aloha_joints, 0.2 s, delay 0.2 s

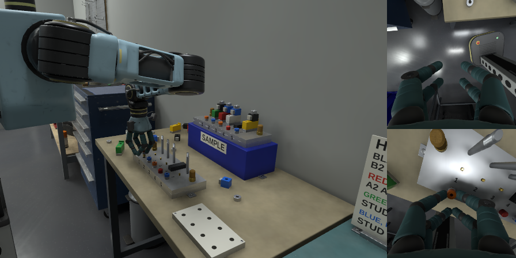R joints 80 8 -104 94 -102 76 -17, 374 48 913, 0 0 -100, 27 -96 0, 11, tips 19 -13 131, 19 14 131, -19 8 129, -19 -6 129. L joints 98 124 -99 135 -95 91 -94, 246 451 1030, 0 0 -100, -25 -97 0, 32, tips 19 24 131, 19 -24 131, -19 -24 131, -19 24 131. Torso joints 780. Base. Camera -93 -752 1288, 64 71 -30, 74 -67 2
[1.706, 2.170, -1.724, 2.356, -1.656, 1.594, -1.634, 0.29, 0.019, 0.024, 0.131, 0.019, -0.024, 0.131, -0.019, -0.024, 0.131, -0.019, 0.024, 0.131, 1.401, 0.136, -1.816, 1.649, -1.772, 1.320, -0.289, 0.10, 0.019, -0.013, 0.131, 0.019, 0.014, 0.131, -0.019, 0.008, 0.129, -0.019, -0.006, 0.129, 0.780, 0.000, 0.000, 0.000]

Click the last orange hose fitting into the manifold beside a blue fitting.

[1.706, 2.170, -1.724, 2.356, -1.656, 1.594, -1.634, 0.29, 0.019, 0.024, 0.131, 0.019, -0.023, 0.131, -0.019, -0.024, 0.131, -0.019, 0.024, 0.131, 1.397, 0.138, -1.820, 1.651, -1.777, 1.316, -0.286, 0.00, 0.019, -0.008, 0.129, 0.019, 0.006, 0.128, -0.019, 0.007, 0.128, -0.019, -0.005, 0.128, 0.780, 0.000, 0.000, 0.000]
